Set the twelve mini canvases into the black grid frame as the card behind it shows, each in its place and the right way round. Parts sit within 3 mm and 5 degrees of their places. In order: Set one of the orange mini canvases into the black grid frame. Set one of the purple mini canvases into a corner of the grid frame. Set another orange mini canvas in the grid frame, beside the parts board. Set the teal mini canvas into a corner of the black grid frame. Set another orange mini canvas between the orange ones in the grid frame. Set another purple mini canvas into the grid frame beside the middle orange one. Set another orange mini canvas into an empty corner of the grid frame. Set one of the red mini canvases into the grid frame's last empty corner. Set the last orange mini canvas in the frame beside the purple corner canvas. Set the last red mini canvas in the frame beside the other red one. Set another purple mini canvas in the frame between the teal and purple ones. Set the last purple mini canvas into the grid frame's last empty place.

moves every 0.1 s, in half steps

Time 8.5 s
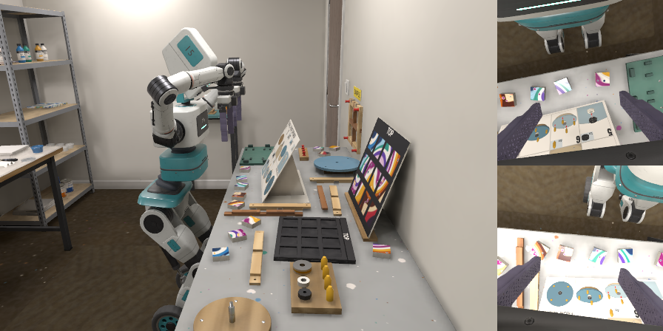C518 R477593641500600500515500599128e426536588 L485590699500600500515500599128e486535774

hold
R500496500 L500496500
R500484500e500484500 L500484500e500484500
R500468500e500466500 L500468500e500466500
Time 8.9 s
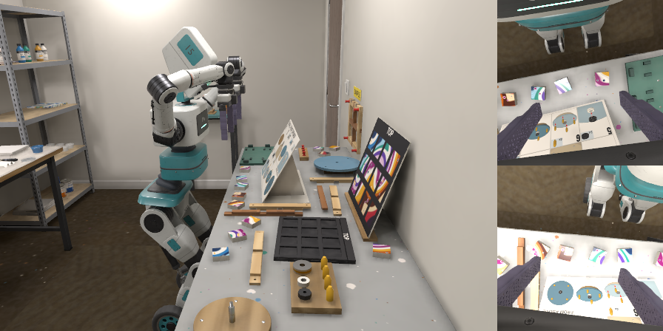C518 R477590641500600500515500599128e426535588 L486587699500600500515500599128e486534774

R500454500e500456500 L500454500e500456500
R500446500e500454503 L500448500e499456499
R500452500e500456503 L500452500e499458499
R500458500e500458500 L500458500e500458500
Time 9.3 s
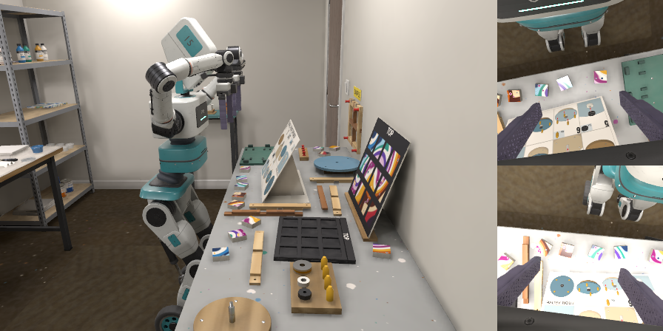C518 R477579641500600500515500599128e425525588 L485576700500600500515500599128e485524773

R500460500e500458500 L500460500e500458500
R500460500e500460500 L500460500e500458500
R500460500e500460500 L500460500e500460500
R500462500e500460500 L500462500e500460500
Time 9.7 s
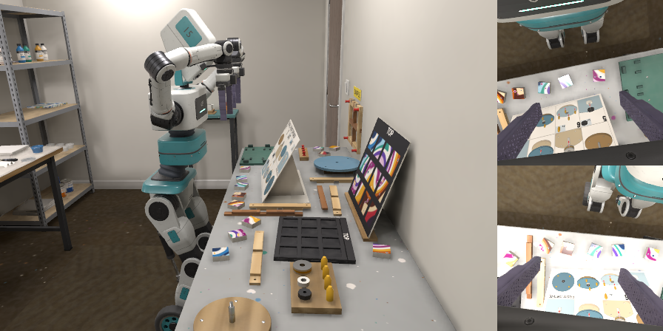C518 R477571641500600500515500599128e425516588 L486568700500600500515500599128e485515773

R500472500e500462497 L500470500e503462503
R500486500e502476496 L500486500e503476503
hold
R500500500
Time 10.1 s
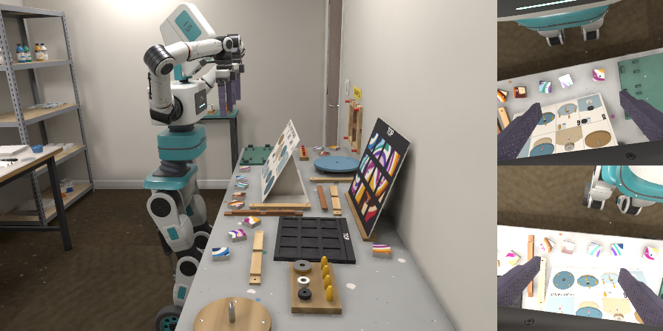C518 R477568641500600500515500599128e426511588 L485565700500600500515500599128e486510774

L500498500
hold
L500498500500500500460
L504500507500500503460
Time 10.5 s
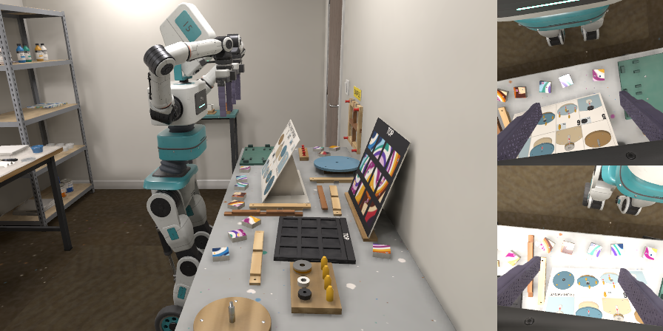C518 R477567641500600500515500599128e426511588 L486565700500600500515500599128e486510774

L509500519501502504460
L516500539501502507500
L526502557501502507500
L528530561501502507463
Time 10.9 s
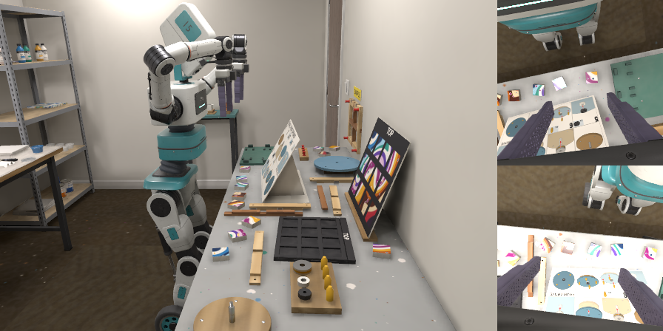C518 R477567641500600500515500599128e426511588 L489565707496600501516500599088e488514781

L525566552502502506500e513538550
L516592536502502506500e516542539
L509602522501502507500e521546527
L505606514501502507500e525548516
